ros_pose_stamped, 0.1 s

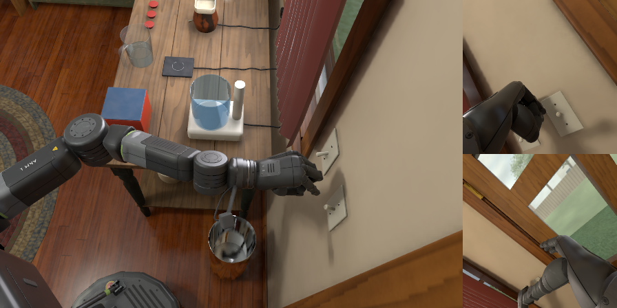R 232 -311 1485, 93 35 -5, 36 -93 5, 96, tips 15 -12 123, 21 106 124, 4 106 125, -13 107 122, -28 104 102. L 617 -218 1245, 53 -57 -62, -50 38 -78, 0, tips 21 -44 80, 18 -47 124, 6 -44 75, -10 -40 66, -22 -39 60. Camera 284 -278 1907, 35 32 -88, 73 -68 4
right_pose: {position: {x: 0.2319, y: -0.3107, z: 1.4852}, orientation: {x: -0.710, y: -0.147, z: -0.680, w: 0.108}}
right_gripper: {position: 0.0960}
right_thumb: {thumb_x: 0.0149, thumb_y: -0.0120, thumb_z: 0.1231}
right_index: {index_x: 0.0211, index_y: 0.1056, index_z: 0.1242}
right_middle: {middle_x: 0.0039, middle_y: 0.1063, middle_z: 0.1253}
right_ring: {ring_x: -0.0126, ring_y: 0.1067, ring_z: 0.1216}
right_little: {little_x: -0.0282, little_y: 0.1043, little_z: 0.1022}
left_pose: {position: {x: 0.6169, y: -0.2176, z: 1.2452}, orientation: {x: -0.375, y: 0.820, z: -0.411, w: 0.138}}
left_gripper: {position: 0.0000}
left_thumb: {thumb_x: 0.0211, thumb_y: -0.0441, thumb_z: 0.0803}
left_index: {index_x: 0.0177, index_y: -0.0472, index_z: 0.1244}
left_middle: {middle_x: 0.0060, middle_y: -0.0436, middle_z: 0.0748}
left_ring: {ring_x: -0.0098, ring_y: -0.0404, ring_z: 0.0664}
left_little: {little_x: -0.0218, little_y: -0.0389, little_z: 0.0599}

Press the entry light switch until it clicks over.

right_pose: {position: {x: 0.2318, y: -0.3103, z: 1.4852}, orientation: {x: -0.710, y: -0.147, z: -0.680, w: 0.107}}
left_pose: {position: {x: 0.6103, y: -0.2309, z: 1.2457}, orientation: {x: -0.373, y: 0.817, z: -0.422, w: 0.123}}
left_thumb: {thumb_x: 0.0217, thumb_y: -0.0447, thumb_z: 0.0803}
left_index: {index_x: 0.0175, index_y: -0.0485, index_z: 0.1244}
left_middle: {middle_x: 0.0059, middle_y: -0.0436, middle_z: 0.0749}
left_ring: {ring_x: -0.0099, ring_y: -0.0406, ring_z: 0.0663}
left_little: {little_x: -0.0218, little_y: -0.0389, little_z: 0.0598}
